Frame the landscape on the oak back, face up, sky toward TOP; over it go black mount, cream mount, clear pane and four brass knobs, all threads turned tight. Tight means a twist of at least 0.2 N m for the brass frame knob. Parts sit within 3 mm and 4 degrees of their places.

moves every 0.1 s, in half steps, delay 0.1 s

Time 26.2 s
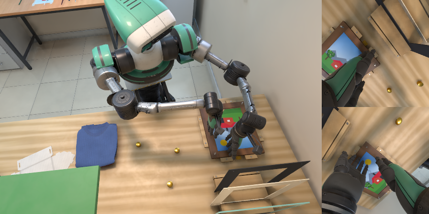C555 R565696360584553513447584502030t555604574i527643597m504654602r482644597l461622587e457657365 L548703335417555493445417496029t556396574i526357597m504347602r483355598l461378587e582678420

L498498509
L500498510
L500498510
L500498508
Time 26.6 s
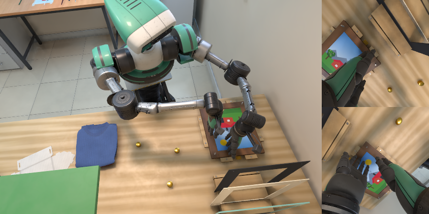C555 R565697360584553513446584502030t555604574i527643597m504654602r482644597l461622587e457657365 L547703336417555493445417496029t556396574i526357597m505347602r483355598l461378587e583678421

L499498506
L499498506
L499500506
L500496500
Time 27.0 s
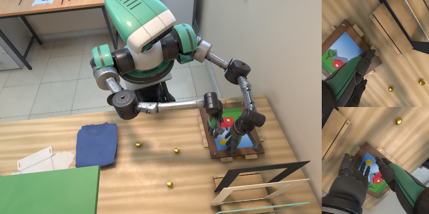C555 R565696360584553513447584502030t555604574i527643597m504654602r482644597l461622587e457657365 L548703338417555493445416496029t556396574i526357597m504347602r483355598l461378587e584679422

L501490494
L501474487
L504462491
L519464510498500500500
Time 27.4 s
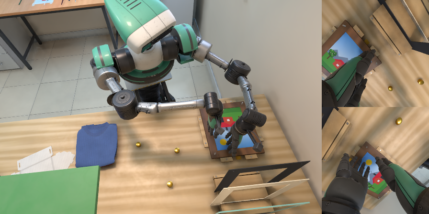C555 R565697360584553513446584502030t555604574i527643597m504654602r482644597l461622587e457657365 L548701336417555493445416496029t556396574i526357597m504347602r483355598l461378587e583678421

L538474530496500501500
L557486548493498504500
L568494558493498504500
Rl499501498 L573498562492498502500e539498577
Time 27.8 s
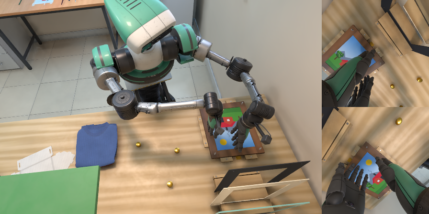C555 R565696360584553513447584502030t555604574i527643597m504654602r482644597l461622586e457657365 L555695341416554491446416498029t556396574i526357597m504347602r483355598l461378587e587676426

L571500561490500502500
L571502561490500502500
L571500561492500502500
L571500563492498502500
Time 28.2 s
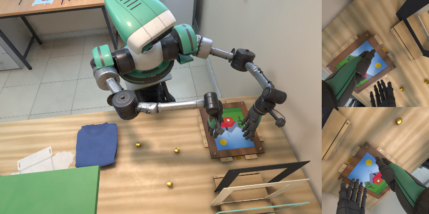C555 R565697360584553513447584502030t555604574i527643597m504654602r482644597l460621588e457657364 L570695353415552487448415503029t556396574i526357597m504347602r483355598l461378587e594676442

L566500558493498504500
L542498537
hold
L500500500
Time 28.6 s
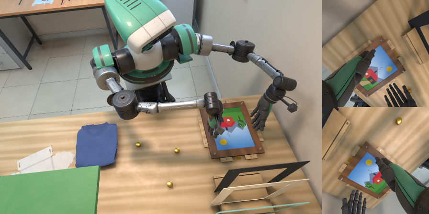C555 R565696360584553513446584502030t555604574i527643597m504654602r482644597l460621588e457657364 L583695364414549483449414507029t556396574i526357597m504347602r483355598l461378587e597675455

hold
L500500498498500499500
R499496494494500499500 L502498493493500498500
R495494489485500499500 L503496489487500497500
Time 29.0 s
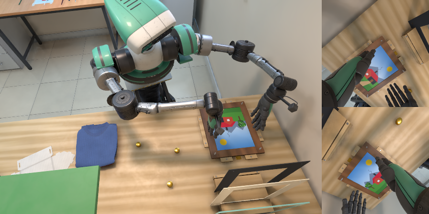C555 R565697360584553513446584502030t555604574i527643597m504654602r482644597l460621588e457657364 L583695364415549483449414507029t556396574i526357597m504347602r483355598l461378587e597675455

R491492480475500498500 L503494481476500496500
R489490474468500497500 L504494474468500495500
R489490470464502496500 L507494471464498494500
R489490470464502496500 L509496471464498494500
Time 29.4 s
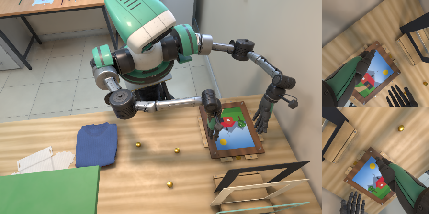C555 R564695356584553506447584491030t555604574i527643597m504654602r482644597l460621588e455654364 L584695361416549477447417518029t556396574i526357597m504347602r483355598l461378587e598675458

R489490470464502496500 L507496469464498494500
R489490470464502496500 L507494469464498494500
R489490470464502496500 L507494469464498494500
R489490470465502498500 L507494471464498494500
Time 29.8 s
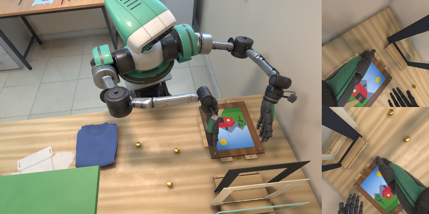C555 R562693349585551492449580470030t555604574i527643597m504654602r482644597l460621587e451649363 L586694354417544465445426538029t556396574i526357597m504347602r483355598l461378587e598675464

R489490472465502498500 L507496469466498494500
R489490470464502496500 L507496469466498494500
R489492470464502496500 L507496469464498494500e498502511
R488492468462502497500l500502497 L507498469464498494500e498506509
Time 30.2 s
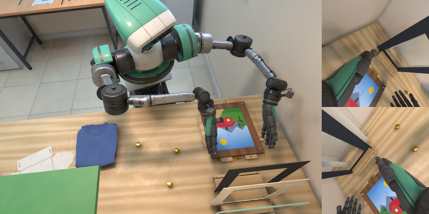C555 R559691341586545476450569448030t555604574i527643597m504654602r482644597l460621587e449645363 L587692346419535452442443557029t556396574i526357597m504347602r483355598l461378587e597676467

R489492470462502497500 L507496469464498494500e498512500
R489492470465502498500 L505498468464498496500
R488492468465502498500 L506496468464498494500
R488492468464502496500 L506498468466500494500
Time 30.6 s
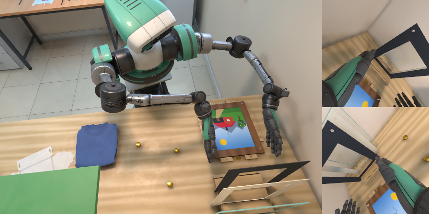C555 R557689334586535464450553432030t555604574i527643597m504654602r482644597l460621587e448642363 L589691339421523444440462570029t556396574i526357597m504347602r483355598l461378587e597679467

R490492469464502496500 L505496468466500494500
R490492469464502496500 L505496468464500496500
R488492468464502496500 L505498468464498494500
R489492470466500496500 L505498468466498496500
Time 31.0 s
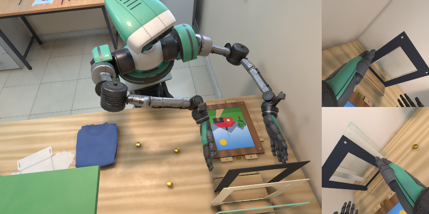C555 R554687327586523456450534421030t555604574i527643597m504654602r482644597l460621587e449642364 L590689332421511439439483577029t556396574i526357597m504347602r483355598l461378587e594689463

R492494475472500496500 L504498472472498496500
R494496483481502498500 L502500481481500497500
R496496493489502498500 L500498492489500498500
hold
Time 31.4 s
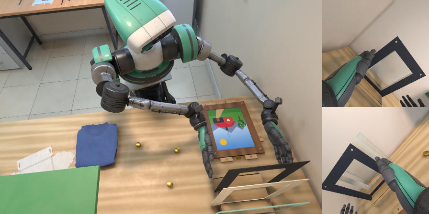C555 R553685322587512452450519415030t555604574i527643597m504654602r482644597l460621587e449643364 L591689326422500437437501578029t556396574i526357597m504347602r483355598l461378587e588702455

hold
hold
R503498489 L498498490
R507496478e503496503 L497494478
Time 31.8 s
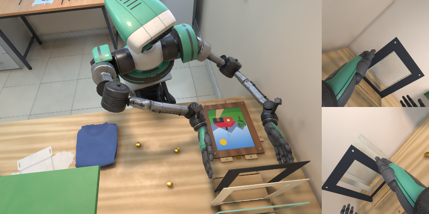C555 R552685322586511451450517415030t555604574i527643597m504654602r482644597l460621587e450643364 L591688326422499437437502578029t556396574i526357597m504347602r483355598l461378587e587703455

R510496465500498500500 L497490464498498500500
R512492456498498500500 L495488456
R512496458 L492492459
R515496470e505520497 L490494467
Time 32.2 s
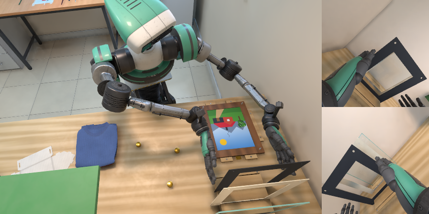C555 R554684315587511452451517415030t555604574i527643597m504654602r482644597l460621587e451644364 L591687319423498437437502577029t556396574i526357597m504347602r483355598l461378587e586702448

R517498484e507524496 L489498480
R517500494e508522498 L485498489
R516498500e508520500 L483496496
R516500504e508520500 L484498500
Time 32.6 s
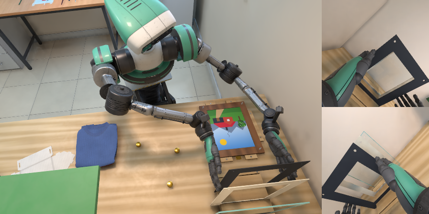C555 R558684310587511452450516415030t555604574i527643597m504654602r482644597l460622587e452648364 L588686314423498437437502577029t556396574i526357597m504347602r483355598l461378587e585702443

R513498503e506516501 L487500499
R511500502r501499501e504516499 L489502498r500499499
Rr501499502e502510500 Li500500501r499500499
R505498503500498500500i500498502 L492500500i500501502
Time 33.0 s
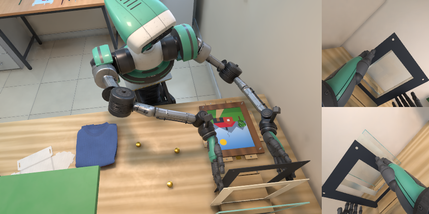C555 R560684310586511451450516415031t555604574i527645595m504654601r482646595l460622587e454651364 L586686314423498436436502577030t556396574i527355594m504346601r483353595l461378587e585702444

Ri500498503 Lm500501501r499502502
Rm500499501r500497504 Li500503504r500502502
Ri500497504 L494498499r500503503
R505488503r500496504 L492488500r499502501
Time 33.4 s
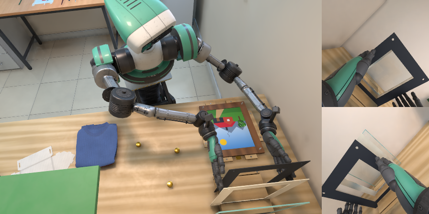C555 R560684310586512451449516415031t555604574i527646594m504654601r482647595l460622587e454652364 L586686314424499435435502576030t556396574i527355595m504347602r483353596l461378587e585702444

R505474505i500496505m500499501r500496505e491498496 L492474502r499503502
R506456507i500496504 L492456502i501502502r500502501
R504450509504496499500i500496504r500496505 L491448506502504501500r500503502e522462507
R506452523513496501500i500496504 L491448521511504502500i501502502r500502500
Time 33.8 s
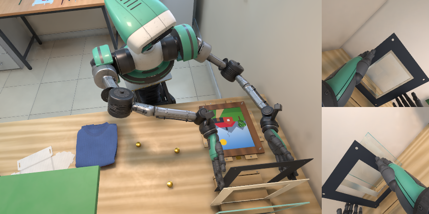C555 R560678310586512450449516416030t555604574i527644596m504653602r482647596l460622587e453651363 L586681314424499435435502576030t556396574i526355595m504347602r482354597l461378587e587700445

R506464540523496501500m500500501r500495505 L493458539521502503500i501504504r500502500
R505474554531498501500i500497504m500501500l500501498 L494470553532502505500r500500498
R504482559536498504500 L496480559538504505500r501501499
R504488559538496503500i500498503m500500499l499502497 L496488561538504505500i500504505
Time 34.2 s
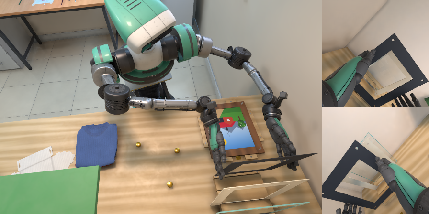C555 R560672318586521453449531420030t555604574i527643597m504654602r482644598l460622587e451646364 L586674323424508436436488575030t556396574i527356595m504346602r482355595l461378587e595685453

R504494559540496503500l499502497 L496492559538502505500r501502503
R504498559540498503500i500498502m500499500r501498502 L494496559540502505500i500505506r500500502
R504502559538498503500m500500499 L493498557540504505500
R506508556538496503500 L493502555540504505500r500501502
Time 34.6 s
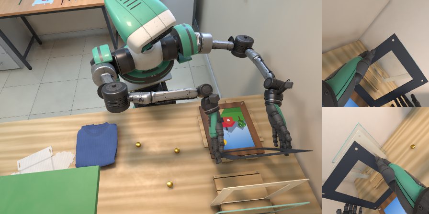C555 R560672330585535461448551431029t555604574i527642599m504653603r482643599l460621588e450643364 L586673335423524440436465569030t556396574i527355595m504346601r482355596l461378587e598674463

R505512554540496503500i500499500m500501498 L494508553540504505500i499506506r500501502
R505516552540498503500i501500500m500501498 L494512553538504505500i499506507
R505520552540498503500m500501498 L492516551538504505500r500501502
R505526552540498503500i501501499m500500499e506512501 L492520551538504505500r500502502
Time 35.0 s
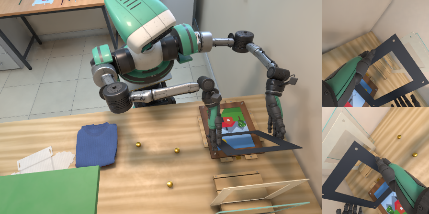C555 R561675340584545471447565446029t555604574i527641599m504653602r482643599l460621588e452645364 L586676345423536448437448558029t556396574i527357597m504347602r482354596l461378587e598669467

R505530552540498503500m500499499r500499501e509508502 L493522549541504506500r500502503
R506532550539498501500m500501496e505498503 L493528549541504506500r500502502
R506536550539498501500e504504501 L493532547539504507500r500502503
R504538549539498501500i500499501m500502495 L493536547539504507500r500505505
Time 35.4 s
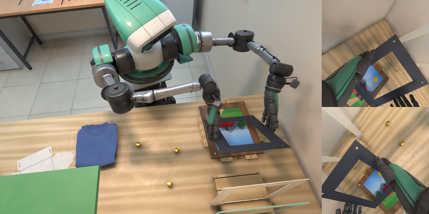C555 R561682352583554487445577468030t555604574i527644596m504654601r482645596l460621588e453646365 L587682357421548461439431539029t556396574i527357598m504347602r482354597l461378587e598668467

R504542550540498503500m500500499r500498503 L493538547539504507500r500502502
R504546550540498503500i499498502m500500502e508524498 L493542547539502507500r500504504
R504548549537500501500i499498503m500499502e503522497 L493542545538502505500i499504503r500501500
R504538540531500501500m500498503r500496505e503524497 L495536538532504505500
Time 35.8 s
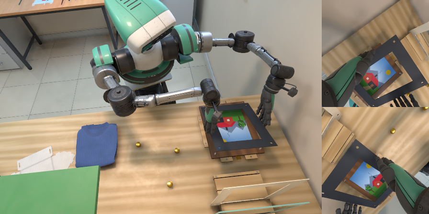C555 R561692362582558503443581490031t555604574i527645595m504655599r482647595l460621587e455650364 L587691367420555476441422518029t556396574i527358598m504347602r482356598l461378587e598668466

R503528530525500500500 L494526526524504504500i500503503
R504516517i500497504r501495505 L493514514i500504504r500500501
Ri500497504m500500501r501496505 L493504506505502503500r500500501
Ri500496504r501496505 Li500504504l499499498
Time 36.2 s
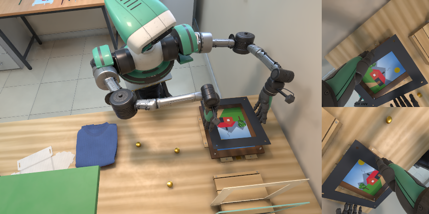C555 R562697367581558511442581502030t555604574i526645595m504653601r482646597l460621587e455655364 L587696372419557484441419508029t556396574i527357597m504347602r482354596l461378586e598669465

Ri500497504r501496505 Li500504505r500502503
Rr500497504 Li500505505
R504502501501498498500i500497504r500497503 L495504497i499505505r500503503
R505514495501496498500i500497504 L495516495501498504500i500504505r501505505
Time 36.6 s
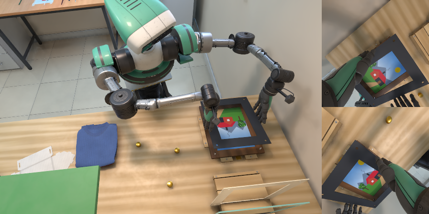C555 R561697368581558511442581502031t555604574i527645595m504654602r482646597l460621587e455655364 L587696373420557485441419507029t556396574i527357597m504347602r482353596l460379588e598669464

R506526492502496500500i500496504r500496505 L495528495501496506500
R505528495i500496504r500496504 L493530496r500503503
R504522499r500497503 L491524498r500503503
R502516500r501497503 L489516498i499504505
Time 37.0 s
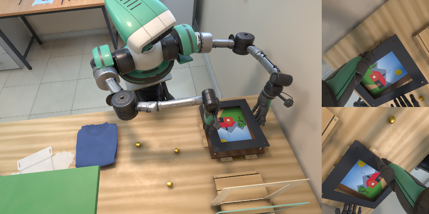C555 R561702366580559514441580501030t555604574i527643597m504654602r482645598l460622587e456657364 L587701372419557484442419505029t556396574i527356597m504347602r483355597l460379588e598670464

R502512501r501497502 L492512500
R507508502r501496503 L496508499i499505505r500503503
R511504502l500502497 L500506500i499506506r500503504
R513502503r500495504 L502504501r500503504
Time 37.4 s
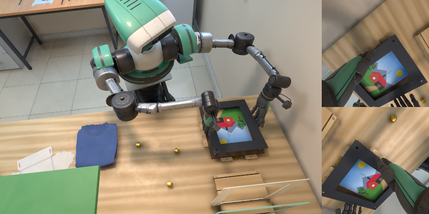C555 R562705366580558514441581501030t555604574i527644597m504654602r483644597l460622587e456659364 L587704371419557483442419505029t556396574i527356597m504347602r483356598l460379588e598671465

R511502503 L500502502i499504504
R505504503r500496503 L494504501r500502502
R499504502r500497503 L490506500i500504504
R499504502 L489504498
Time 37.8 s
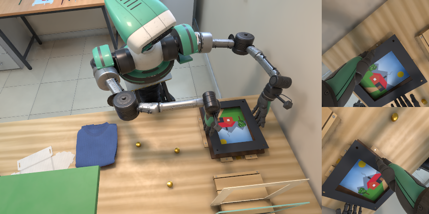C555 R563706366580559514441581501030t555604574i527643597m504653602r482643598l461621587e457659364 L588705372419557484442419505029t556396574i526357597m504347602r482356598l460379588e598671465

Rr501498503
hold
Rr501498504
hold
R503500495r500497505 L492500494r500501501
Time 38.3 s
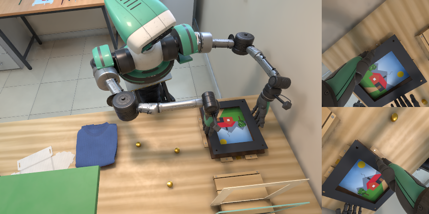C555 R562706366580559514441580501030t555604574i527643597m504654602r483644598l461621587e456659364 L588705372419557484442419505029t556396574i526357597m504347602r482356598l460379588e598671465

R502500493r500498503 L491502490i500503504
hold
R504500501r500495505 L493502498i500503504
R503500503 L494500501m502500501
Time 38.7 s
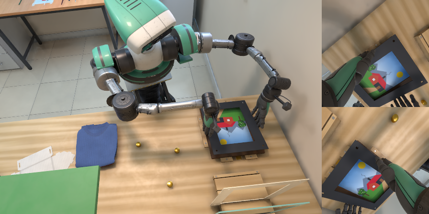C555 R562706366580559514441581501030t555604574i527643597m504654602r482645598l460622587e456659364 L587705371419557483442419505029t556396574i527356597m503346601r482355597l460379587e598671464

R503500505m501499500r500496504 L493500504i500503503
R503498505i500498502m500499501r500498502 L493500504i500504504
Li500503503m501500500r500502502
R504498501m500499501r501498502 L494500499i500503504
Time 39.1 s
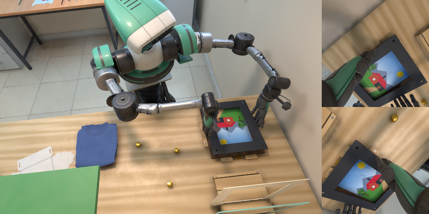C555 R562706366580559514441580501030t555604574i527643597m505653601r482644598l460622587e456659364 L587705371419557483442419505030t556396574i527357597m505345601r483355597l460379587e598671465

Rm500499501 L495500497m500501501r500502503
R504500499 Lr500501502
Rm500499501r500498502 Li499504504
Li499505505r500501501
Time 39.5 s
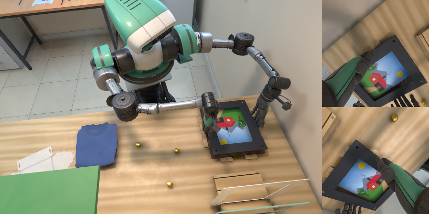C555 R562706366580559514441581501030t555604574i527643597m505653602r483645597l460622587e456659364 L587705371419557483442419505030t556396574i527357597m505346601r483356598l460379587e598671465

R504498501 Li499504504m500502501
Rm500498502 Li500502502m500500499
R505498503497500497500 L494500499497502503500i500502501m500502500
R505496505491500496500 L492500502490502502500i500501501m500500499r499500500
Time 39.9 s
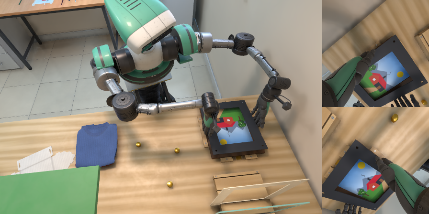C555 R562706366580559513441580501030t555604574i527643596m504653602r483645597l460622587e456659364 L588705371419557483442419505029t556396574i527358598m505346602r483356599l460378587e598671465

R504496507490500494500m500498503r500498503 L493500506488500503500i500501501m500501499r499500500l500498497
R506498509 L496500507i499502502m500502500
Li499502502m500501499r500501501
R505500503500500498500m500499502 L496500499499502502500m500499497
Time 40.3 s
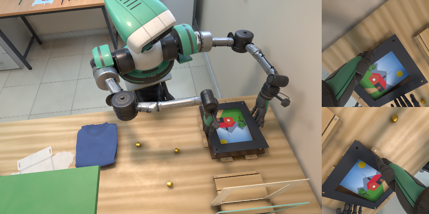C555 R562706367581558511442581497030t555604574i527643597m505654602r483645597l460622587e456658364 L587705372420556480442419510029t556396574i527357596m504347601r482355597l460379587e598670468

R504500501r499498502 Li500503503m500496496
Ri500498503m500499501 Lm500500502
Rm500498502 L496498499i500504504m500500502r500501502
Rr500498502 Li501502503m500502503
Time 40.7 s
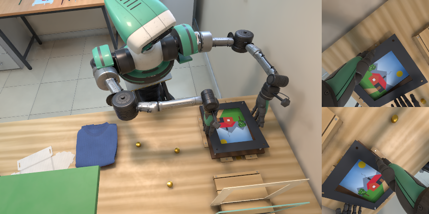C555 R562706367580559511441581497030t555604574i527643597m504654602r482645598l460622586e456658364 L587705372420556480441420510030t556396574i526356596m505345599r482354596l460379587e598670469

Ri500498502m500498502 Lm500502503r501502503
R504502501501502496500i500499501m500499501l500501498 L495502497501502504500r501504504
R504506499505502497500m501498502 L497506495503502503500i500504505m499502503r501505505
R503508497507502496500m501499500 L496508493505500505500m499502503
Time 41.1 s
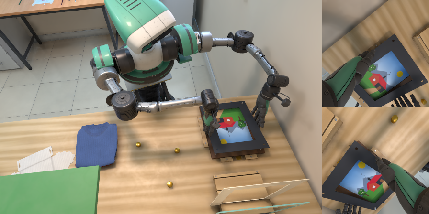C555 R562706366580559510441581497029t555604574i527643598m504653602r482644599l461622587e456658364 L588705372420556481441420510029t556396574i527356596m505347602r482355597l460379587e598670468

R503510495507500496500m500498501 L498512492507500504500r501502502
R503508495505500497500m500499500r500501500 L499512494506502507500m500501501
R501508498m500498501 L501512498i501502502m499500500
R502508500i500501499m500500498r500501499 L502512500r500499500
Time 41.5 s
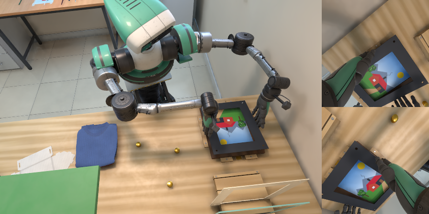C555 R561707366580559513441581501029t555604574i527642598m504652604r482644599l461621588e456659364 L588705371420558483441420506028t556396574i527358599m504348604r483357599l460379587e598671465

R500508500m500501496r500501499 L502512500m499499499r499499499
R500508498m500503495 L504512499i500500499m499498498r499499498e500496500
R500508498m499503493r500500499 L504512499i500499499m499497497r499498497
R498508499m499504493r500501498 L508510500i500498497r500497497
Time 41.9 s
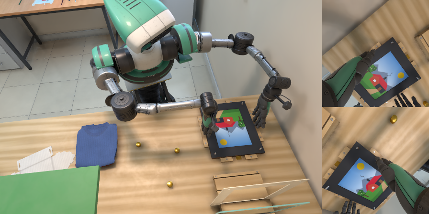C555 R560707366580559513441581501029t555604574i527643597m505651603r482645597l461621588e455659363 L589705371420558483441420506026t556396574i527359599m504350606r482358601l460378587e598671465

R489506498m499505492r500500499 L513508501i500498498
R487492497m499505494r501500500 L515494501m500494493r500498497
R488466495m499509490r500499501 L515470501r500498498
R493452498m500503498 L510456500499500504500m500495494r500500499
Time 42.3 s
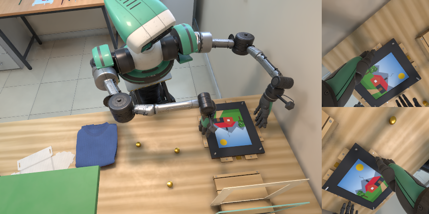C555 R558706365580558513441581501031t555604574i527643597m504655597r482645597l461621588e453659362 L591705371419557484442419506029t556396574i527357597m504347603r482355597l460378587e598671464

R494468501m500500502 L502468501m501500500r500501501
Lm500502502r500501501
Rm500498504 Lm500502502
Rm500497505
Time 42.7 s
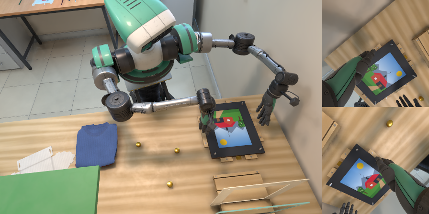C555 R558700365581557513442582501031t555604574i527643597m504657597r482645597l461621588e451656362 L592699371419556484443418506029t556396574i527357597m504346602r482355597l460378587e598670463

hold
hold
R498496490494500499500m500499501 L498498492494500499500
R495494479485500498500 L499496478485500498500
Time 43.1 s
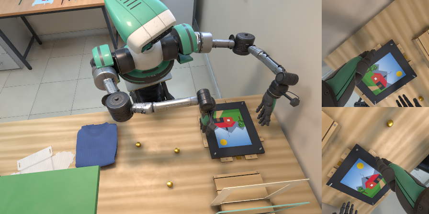C555 R558700365581557513442582501030t555604574i527643597m504654601r482645597l461621587e451657362 L592699371418555483443418507029t556396574i527357597m504347602r482355597l460378587e598670463

R492490467474500496500 L497494464474500496500
R489488455466500496500 L495492454466500496500
R490484449460500497500 L494490450460500495500
R488484449460500497500l499502497 L493490448460500495500
